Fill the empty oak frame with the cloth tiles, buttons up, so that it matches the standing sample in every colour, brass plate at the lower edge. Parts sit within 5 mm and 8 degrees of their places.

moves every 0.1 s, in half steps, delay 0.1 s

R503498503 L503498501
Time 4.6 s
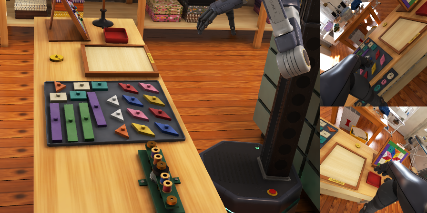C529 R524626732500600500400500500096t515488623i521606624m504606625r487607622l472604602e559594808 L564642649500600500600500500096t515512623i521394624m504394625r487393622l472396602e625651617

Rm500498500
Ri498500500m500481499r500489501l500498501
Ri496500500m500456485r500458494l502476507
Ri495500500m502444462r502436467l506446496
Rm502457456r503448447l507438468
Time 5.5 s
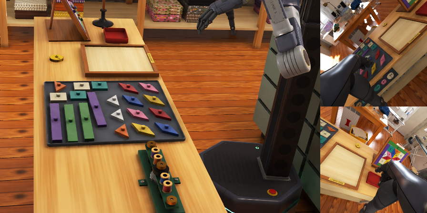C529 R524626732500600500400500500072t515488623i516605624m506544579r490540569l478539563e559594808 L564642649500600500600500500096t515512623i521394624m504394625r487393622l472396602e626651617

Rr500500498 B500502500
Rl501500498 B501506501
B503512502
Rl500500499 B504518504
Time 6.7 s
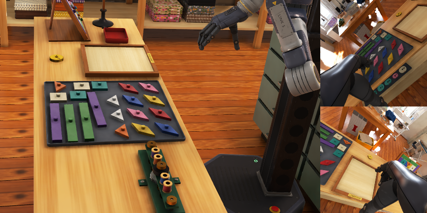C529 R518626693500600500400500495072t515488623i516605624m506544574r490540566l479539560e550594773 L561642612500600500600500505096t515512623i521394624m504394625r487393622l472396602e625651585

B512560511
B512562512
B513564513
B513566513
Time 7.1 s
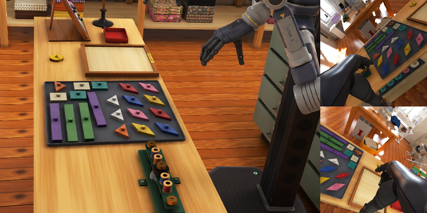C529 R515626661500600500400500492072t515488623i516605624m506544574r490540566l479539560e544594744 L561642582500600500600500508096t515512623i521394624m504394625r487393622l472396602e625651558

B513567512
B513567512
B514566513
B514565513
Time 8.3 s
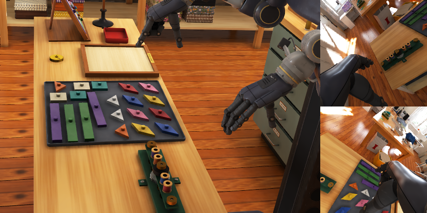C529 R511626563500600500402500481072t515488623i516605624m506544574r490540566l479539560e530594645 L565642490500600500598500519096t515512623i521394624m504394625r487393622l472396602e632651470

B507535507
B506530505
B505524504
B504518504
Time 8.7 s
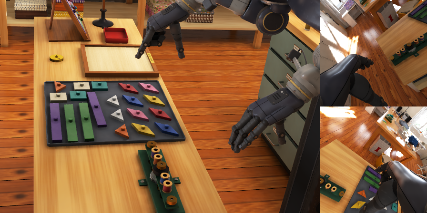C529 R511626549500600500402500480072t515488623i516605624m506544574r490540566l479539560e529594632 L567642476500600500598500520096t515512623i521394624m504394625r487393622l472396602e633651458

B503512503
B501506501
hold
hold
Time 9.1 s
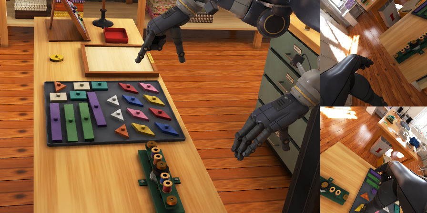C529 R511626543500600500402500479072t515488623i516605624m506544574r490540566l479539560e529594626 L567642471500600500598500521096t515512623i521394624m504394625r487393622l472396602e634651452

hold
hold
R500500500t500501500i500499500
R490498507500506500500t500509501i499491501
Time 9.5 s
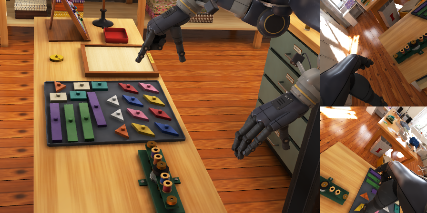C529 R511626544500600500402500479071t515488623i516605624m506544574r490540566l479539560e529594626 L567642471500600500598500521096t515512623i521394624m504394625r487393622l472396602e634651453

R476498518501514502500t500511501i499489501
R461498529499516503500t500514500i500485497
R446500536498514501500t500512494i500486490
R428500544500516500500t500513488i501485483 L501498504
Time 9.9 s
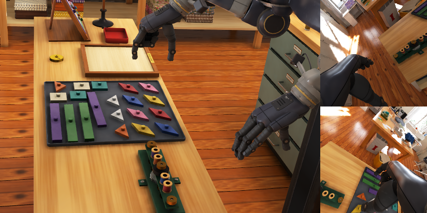C529 R504626548499600500401499488051t515501624i515590624m506544574r490540566l479539560e529594627 L567642471500600500598500521096t515512623i521394624m504394625r487393622l472396602e635651453

R417500550501516502500t501512484i501489486e502504525
R413498551499514503500t501511487i502490492e503500522
R413498551499514503500t501513493i501490498e502504518
R414504553501516504500i501489500e499510511
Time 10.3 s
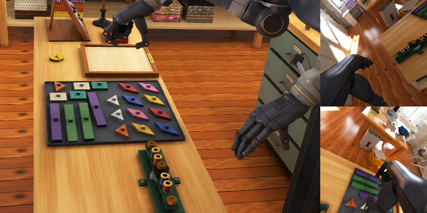C529 R486626558499600500400499500027t516517608i517574608m506544574r490540566l479539560e529595632 L567642472500600500598500521096t515512623i521394624m504394625r487393622l472396602e634651453

R414512553501516504500t501511499i500495500e499512509
R417528550499516503500t500506500i500498500
R424544545499516503500t500501499i501495498m500500499r500501499l500500499
R435562540501514502500t500497500i500497500m501500500r500501500l501500500
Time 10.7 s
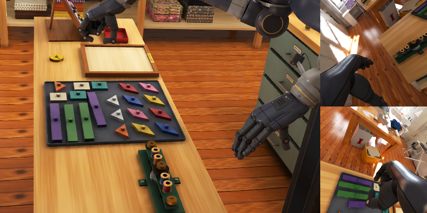C529 R467631568498600500401498512012t517528607i517567608m506544574r490540566l479539560e529598634 L567642472500600500598500521096t515512623i521394624m504394625r487393622l472396602e634651453

R445574532501514504500t501500500i500498500m500500501
R456586527499516504500t500501500i500498500m500500501e493538498
R465592522499516503500t501511496i502490495m500500498r500500498l500501498
R472594517501516502500t500502500i500501500m500500499r500499500l499500500
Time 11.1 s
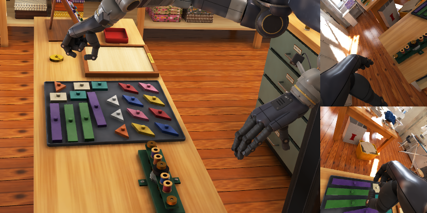C529 R455648575497600501403496523011t517528606i518563607m506543574r490541566l479539560e527606634 L567642472500600500598500521096t515512623i521394624m504394625r487393622l472396602e634651453

R479598513501516502500m500500501
R485600511501514504500i499506503m500500501r500500501l500500501e495548485
R490600509501514504500m500500501e499548484
R494598506499516503500e499546477
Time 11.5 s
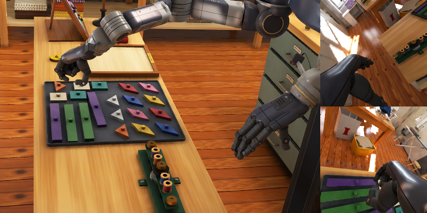C529 R450673578496600502407495535009t517529606i518564608m506543574r490540566l478539559e526620630 L567642472500600500598500521096t515512623i521394624m504394625r487393622l472396602e635651453

R497594505499516503500
R499582504501514502500
R499568503501514502500
R501552502
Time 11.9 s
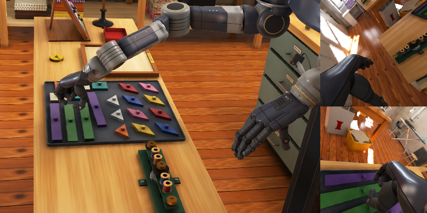C529 R449690578495600503411494545010t517529607i518565608m506543574r490540566l479539559e526627626 L567642472500600500598500521096t515512623i521394624m504394625r487393622l472396602e634651453

R503536501
R503518503
hold
hold
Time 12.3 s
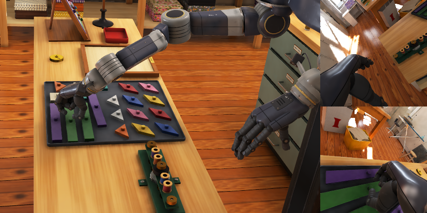C529 R449697578495600503412494547010t517529607i518565608m506543574r490540566l479539559e526632623 L567642472500600500598500521096t515512623i521394624m504394625r487393622l472396602e634651453

hold
hold
hold
R503496503
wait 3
R504512505500502500500
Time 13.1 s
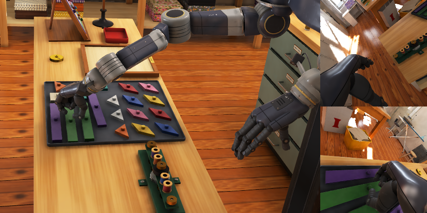C529 R449697578495600503412494547010t517529607i518565608m506543574r490540566l479539559e526632624 L567642472500600500598500521096t515512623i521394624m504394625r487393622l472396602e634651453

R504524507
R504524505
R501518504e499502490
R503510501e500498494
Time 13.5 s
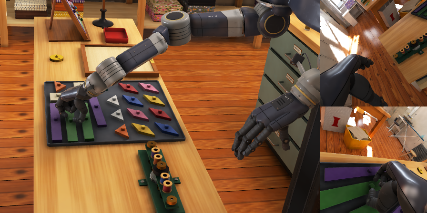C529 R449701579495600503412494547010t517529607i518565608m506543574r490540566l479539559e527634623 L567642472500600500598500521096t515512623i521394624m504394625r487393622l472396602e634651453

hold
hold
Rt500504500i500496500
Rt500505500i500495500
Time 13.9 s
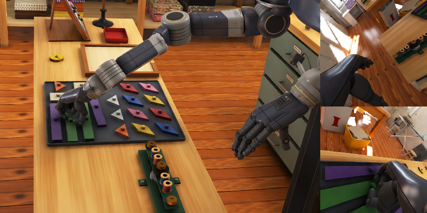C529 R449702579495600503412494547009t517530606i518564608m506543574r490540566l479539559e527633623 L567642472500600500598500521096t515512623i521394624m504394625r487393622l472396602e634651453

Ri500495500
Ri501495500
Ri501495500
Rt500498500i500498499m500500499
Rt500500499i500497498m500500497r500500497l500500498
hold
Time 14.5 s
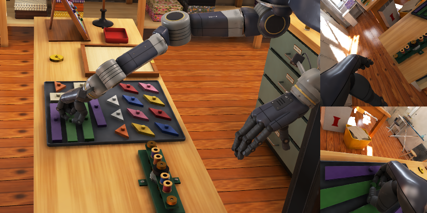C529 R449702579495600503412494547003t517533606i518558608m506543574r490540566l479539559e527633623 L567642472500600500598500521096t515512623i521394624m504394625r487393622l472396602e634651453

R503498501t501504498i501496498m500500497r500500497l501500497
R503484501m500500497r500500497
R501468504m500500497r500500497l501501498
R502448512t500503499m500500497l500500498
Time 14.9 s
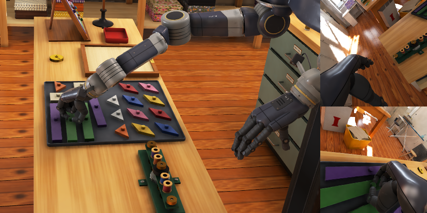C529 R449700579495600503412494547002t518534606i519558608m507543570r490540562l479539556e527633623 L567642472500600500598500521096t515512623i521394624m504394625r487393622l472396602e634651453

R502436525m500500497r500501498l500500498
R504448558
R504466591m500501498r500501498l500501498e508478579
R503484608e518486589
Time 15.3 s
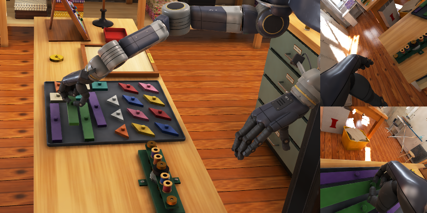C529 R450689588494600503412494547002t518534606i519558608m507544567r490541560l479540554e526628631 L567642471500600500598500521096t515512623i521394624m504394625r487393622l472396602e635651453

R504494612e522496583
R506500611e531500583
R506500611e533500576
R506498609500502500500e534502567
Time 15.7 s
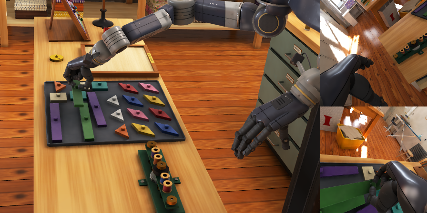C529 R450688612494600503412494547002t518534606i519558608m507544566r490541558l478541553e532626651 L567642472500600500598500521096t515512623i521394624m504394625r487393622l472396602e635651453

R506498609e540498565
R506500609e537498557
R504498612e540500554
R506498611e541500550
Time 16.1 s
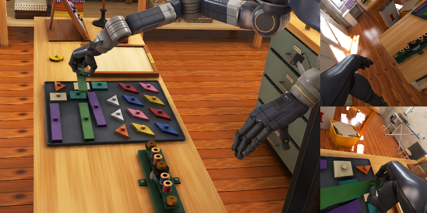C529 R451688636495600503413494548002t518534606i519558608m507544566r490541558l478541553e540626666 L567642472500600500598500521096t515512623i521394624m504394625r487393622l472396602e635651453

R506498609e539502542
R506498609e537504537
R506498609e533502531
R506498609500502500500e527502525
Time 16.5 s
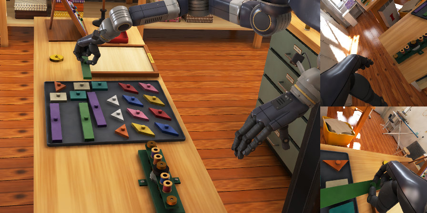C529 R452688660495600503413494548002t518534606i519558608m507544566r490541558l478541553e549626676 L567642472500600500598500521096t515512623i521394624m504394625r487393622l472396602e635651453

R506498609e523504520
R505498608e522506516
R505502601e514506510
R505512587
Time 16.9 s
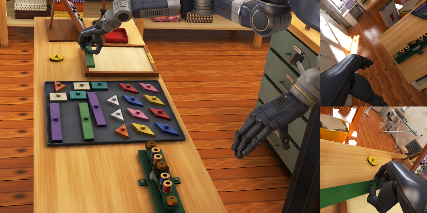C529 R452688684495600503413494549002t518534606i519558608m507544566r490541558l478541553e555627681 L567642472500600500598500521096t515512623i521394624m504394625r487393622l472396602e634651453

R504522566
R504528539
R503528516
R501516502
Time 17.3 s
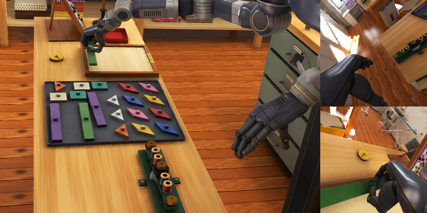C529 R453693697495600503413494549002t518534606i519558608m507544566r490541558l478541553e556630681 L567642472500600500598500521096t515512623i521394624m504394625r487393622l472396602e634651453

hold
hold
hold
hold
hold
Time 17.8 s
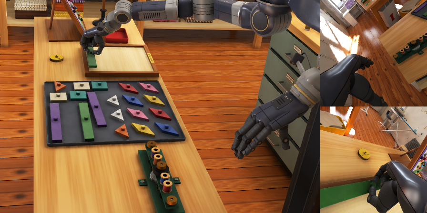C529 R453695697495600503413494549002t518534606i519558608m507544566r490541558l478541553e556632681 L567642472500600500598500521096t515512623i521394624m504394625r487393622l472396602e634651453

R503498497
hold
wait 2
R506504504
R509510510
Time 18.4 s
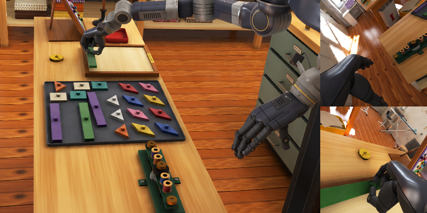C529 R453695696495600503413494549002t518534606i519558608m507544566r490541558l478541553e556632681 L567642472500600500598500521096t515512623i521394624m504394625r487393622l472396602e634651453

R509512508
R505512503
R502512499
R501510497
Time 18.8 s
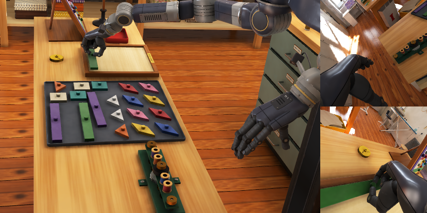C529 R454698698495600503413494549002t518534606i519558608m507544566r490541558l478541553e557633681 L567642472500600500598500521096t515512623i521394624m504394625r487393622l472396602e634651453

R499506496
R498504494
R498502494
R498502494t500502499i500498499r500501500
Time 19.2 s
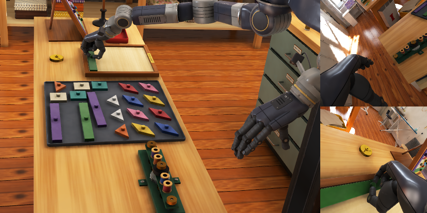C529 R453700697495600503413494549002t518534606i519558608m507544566r490541558l478541553e556634680 L567642472500600500598500521096t515512623i521394624m504394625r487393622l472396602e634651453

Rt500501500i500499500r500501500
Rt500499500i500501500r500499500
Rt500497501i500502500r500499500
hold
Rt500498500
R502496499t500496501i500503500
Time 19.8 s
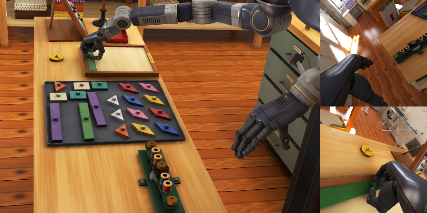C529 R453700697495600503413494549006t518532606i518560608m507544566r490541558l478541553e556635680 L567642472500600500598500521096t515512623i521394624m504394625r487393622l472396602e634651453

R502486499t500495501
R501472497t500497500i499504500m500500501r500500501l500500501
R500456487500498500500t500500499m500499504r500500503e500474506
R498448467m500500506r500500504l500499502e502468506
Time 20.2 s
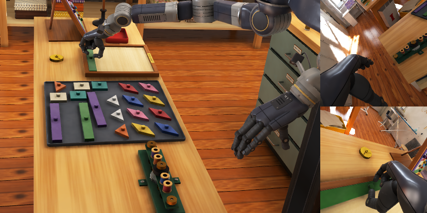C529 R453696696495600503413494549011t518528607i518564608m507544566r491541559l478541553e556633680 L567642472500600500598500521096t515512623i521394624m504394625r487393622l472396602e634651453

R494458437500496500500m500500506r500500504e494474500
R490478409500496500500t500501500m500500504r499500503l501498503e484484490
R487492395500496500500m500500503l501498503e476490483
R487496393500496500500r500500502e472494478
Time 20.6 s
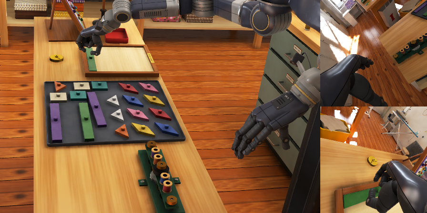C529 R451689680494600503412494546010t518529606i517565608m507544573r490541563l479539556e555628681 L567642472500600500598500521096t515512623i521394624m504394625r487393622l472396602e634651453

R487496393500496500500r500500502l500500502e466496471
R489498392500496500500e462498466
R489500392500496500500e460500460
R487498393500496500500l500501501e458502455
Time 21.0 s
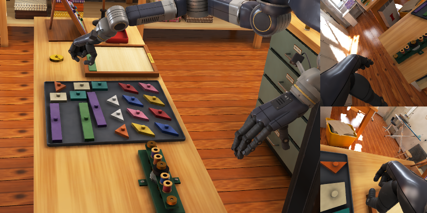C529 R448689657494600503410494544010t518530606i517565608m507544574r490541565l479538558e548627675 L567642472500600500598500521096t515512623i521394624m504394625r487393622l472396602e634651453

R486498391500496500500e456500449
R489500392500496500500e458500446
R489498394500496500500e461498443
R487498395498494501500e458500436
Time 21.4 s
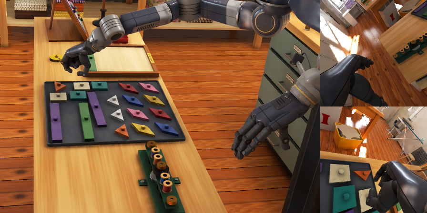C529 R444689633494600503409494541010t518530606i517565608m507544574r490541566l478539559e539627664 L567642472500600500598500521096t515512623i521394624m504394625r487393622l472396602e634651453

R487498393e463504430
R489498392500496500500e466502425
R489498392500496500500e468502418
R487498395500496500500e472502412
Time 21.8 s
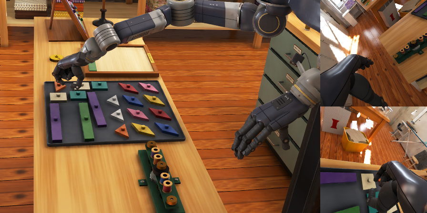C529 R441689609494600503408494538010t518530606i517565608m507544574r490541566l478539559e531627650 L567642472500600500598500521096t515512623i521394624m504394625r487393622l472396602e635651453

R487500395500496500500e478506406
R489502399500496500500e484508402
R492512415500496500500e493510412
R494524435501496502500e500512427
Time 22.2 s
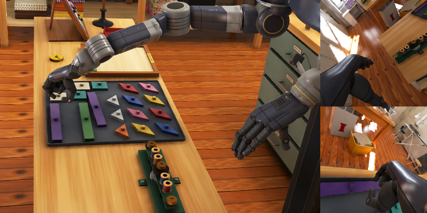C529 R438689586495600502406494535010t518530606i517565608m507544574r490541566l478539559e526627630 L567642472500600500598500521096t515512623i521394624m504394625r487393622l472396602e635651453

R497530463499496503500
R500530485
R499518498
hold
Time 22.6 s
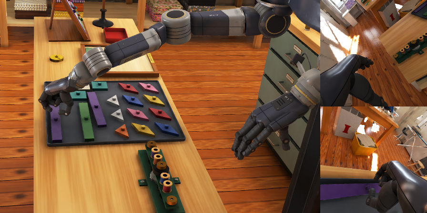C529 R437696579494600502406494533010t518530606i517565608m507544574r490541566l478539559e526630619 L567642472500600500598500521096t515512623i521394624m504394625r487393622l472396602e635651453

hold
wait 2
R503500503
R504500505
hold
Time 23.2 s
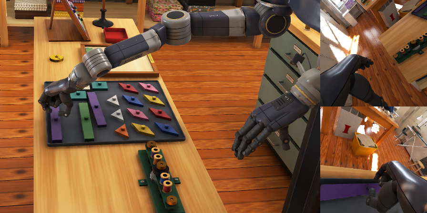C529 R437696579494600502406494533010t518530606i517565608m507544574r490541566l478539559e526631618 L567642472500600500598500521096t515512623i521394624m504394625r487393622l472396602e635651453

hold
hold
R503512501
R503524503
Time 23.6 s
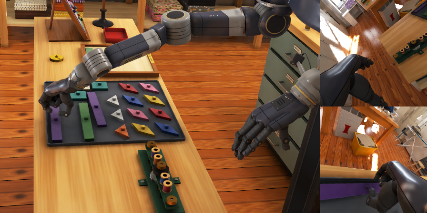C529 R437697579494600502406494533010t518530606i517565608m507544574r490541566l478539559e526631619 L567642472500600500598500521096t515512623i521394624m504394625r487393622l472396602e635651453

R503526503
R503518501
R503508501
hold
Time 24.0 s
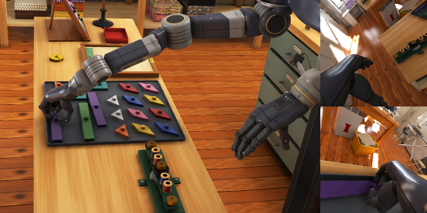C529 R438702579494600502406494533010t518530606i517565608m507544574r490541566l478539559e527634617 L567642472500600500598500521096t515512623i521394624m504394625r487393622l472396602e635651453

hold
Rt500505500i501495500
hold
Ri501495500
Ri501495500
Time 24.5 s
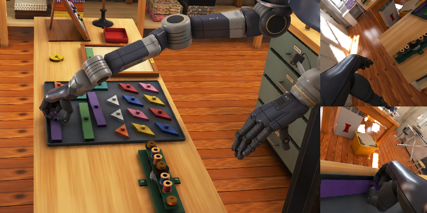C529 R438702579494600502406494533004t518533606i518561608m507544574r490541566l478539559e527634617 L567642472500600500598500521096t515512623i521394624m504394625r487393622l472396602e635651453

Rt500497500i500499499
Rt500499499i500497498m500500499r500500499
Rt500501499m500500497r500500497l501500497
Rt500503499i500496499
R503492501m500500497r500500497
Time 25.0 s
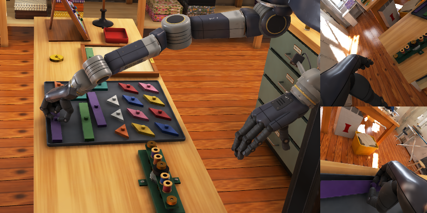C529 R437702579494600502406494533004t518532606i518558607m507544573r490541565l479539559e527634617 L567642472500600500598500521096t515512623i521394624m504394625r487393622l472396602e635651453

R503480501t500503499m500500497r500500497l500500498
R502462506500496500500i501496499m500500497l500500498
R506448511500492500500i501496498m500500497r500500497l500501498
R515444527500484500500t500503499m500500497r500501498l500501498
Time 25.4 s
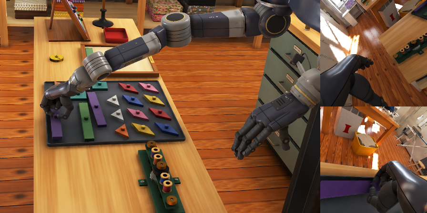C529 R438698579494600502405494532002t518533606i518558608m507544569r490541561l479539555e527632619 L567642472500600500598500521096t515512623i521394624m504394625r487393622l472396602e635651453

R527452552500474500500e506476603
R537468576500468500500e519482624
R544488587499464498500e534490628
R547498588499464498500
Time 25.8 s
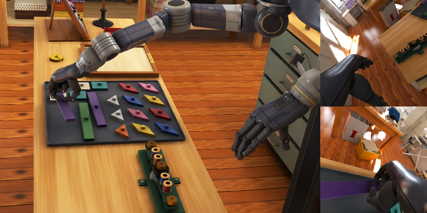C529 R442688589493600501401493515002t518533606i519557608m507544566r490541559l478540553e528627640 L567642472500600500598500521096t515512623i521394624m504394625r487393622l472396602e635651453

R547500588499464498500
R547500588499464498500
R545498588497466499500e563504587
R544498587498466501500e567500577
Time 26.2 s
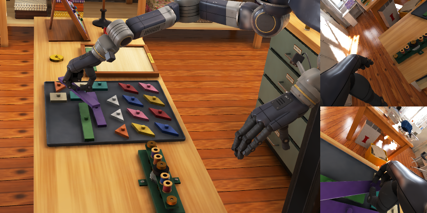C529 R452688608494600500401494488002t517533606i519557608m507544566r490541559l478540553e540628665 L567642472500600500598500521096t515512623i521394624m504394625r487393622l472396602e634651453

R544498587500464500500e564508563
R547500588499464498500e568516556
R545500588499464498500
R544500587500464500500
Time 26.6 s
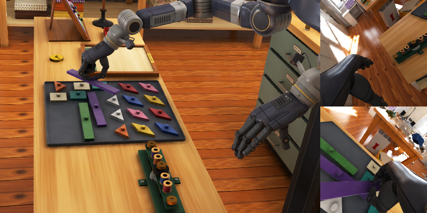C529 R462688627494600498407494463002t517533606i519557608m507544566r490541559l478540553e555629680 L567642472500600500598500521096t515512623i521394624m504394625r487393622l472396602e634651453

R544498587500464500500
R546500586500464500500
R546500586500464500500
R544500587502464499500e528508510
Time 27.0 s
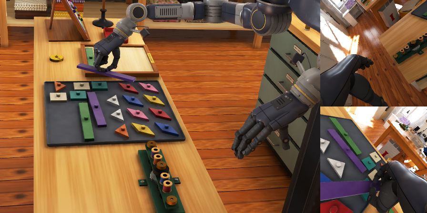C529 R471688646495600496421493439002t517533606i519557608m507544566r490541559l478540553e568636687 L567642472500600500598500521096t515512623i521394624m504394625r487393622l472396602e634651453

R544498587502464499500e517500507
R543498583500464500500e508498504
R542502579499466498500
R535510571502466499500
